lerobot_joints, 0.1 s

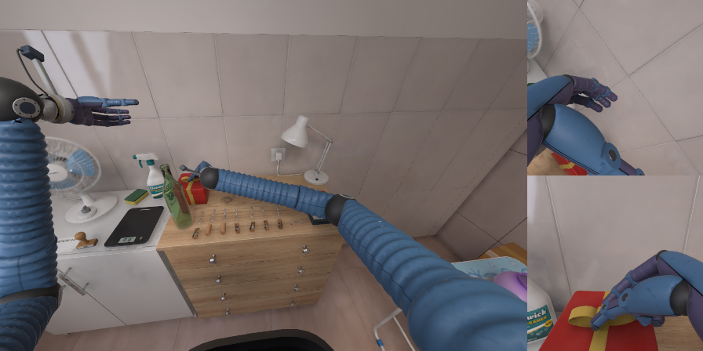R joints 67 13 -76 91 8 -57 116, 829 251 123, 36 69 -63, 93 -28 23, 7, tips 16 22 145, 15 54 143, 6 35 80, -9 32 70. L joints 45 35 3 124 44 -93 116, 706 339 468, 65 -74 -17, -64 -66 39, 116, tips 15 27 139, 23 -111 142, 6 -111 142, -11 -112 137. Torso joints 388. Camera 96 -7 604, 82 -10 -56, -12 -99 1
{"right_j1.pos": 66.9, "right_j2.pos": 12.8, "right_j3.pos": -75.5, "right_j4.pos": 91.2, "right_j5.pos": 8.3, "right_j6.pos": -56.7, "right_j7.pos": 116.5, "right_grip.pos": 6, "right_thumb_x.pos": 16.0, "right_thumb_y.pos": 22.1, "right_thumb_z.pos": 144.5, "right_index_x.pos": 15.0, "right_index_y.pos": 53.5, "right_index_z.pos": 143.3, "right_middle_x.pos": 6.1, "right_middle_y.pos": 35.1, "right_middle_z.pos": 79.7, "right_ring_x.pos": -8.7, "right_ring_y.pos": 31.7, "right_ring_z.pos": 70.2, "left_j1.pos": 45.4, "left_j2.pos": 34.8, "left_j3.pos": 2.6, "left_j4.pos": 124.3, "left_j5.pos": 43.8, "left_j6.pos": -93.1, "left_j7.pos": 116.3, "left_grip.pos": 100, "left_thumb_x.pos": 15.1, "left_thumb_y.pos": 26.8, "left_thumb_z.pos": 138.8, "left_index_x.pos": 23.1, "left_index_y.pos": -110.9, "left_index_z.pos": 142.2, "left_middle_x.pos": 6.0, "left_middle_y.pos": -110.8, "left_middle_z.pos": 142.1, "left_ring_x.pos": -10.5, "left_ring_y.pos": -111.5, "left_ring_z.pos": 137.5, "t1.pos": 388.0}

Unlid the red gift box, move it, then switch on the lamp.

{"right_j1.pos": 66.9, "right_j2.pos": 12.8, "right_j3.pos": -75.5, "right_j4.pos": 91.2, "right_j5.pos": 8.3, "right_j6.pos": -56.7, "right_j7.pos": 116.5, "right_grip.pos": 0, "right_thumb_x.pos": 15.0, "right_thumb_y.pos": 29.5, "right_thumb_z.pos": 144.5, "right_index_x.pos": 16.0, "right_index_y.pos": 47.2, "right_index_z.pos": 139.6, "right_middle_x.pos": 7.1, "right_middle_y.pos": 34.6, "right_middle_z.pos": 77.7, "right_ring_x.pos": -8.7, "right_ring_y.pos": 31.7, "right_ring_z.pos": 67.7, "left_j1.pos": 45.4, "left_j2.pos": 34.8, "left_j3.pos": 2.6, "left_j4.pos": 124.3, "left_j5.pos": 43.8, "left_j6.pos": -93.1, "left_j7.pos": 116.3, "left_grip.pos": 100, "left_thumb_x.pos": 15.1, "left_thumb_y.pos": 26.8, "left_thumb_z.pos": 138.8, "left_index_x.pos": 23.1, "left_index_y.pos": -110.9, "left_index_z.pos": 142.2, "left_middle_x.pos": 6.0, "left_middle_y.pos": -110.8, "left_middle_z.pos": 142.1, "left_ring_x.pos": -10.6, "left_ring_y.pos": -111.5, "left_ring_z.pos": 137.5, "t1.pos": 388.0}
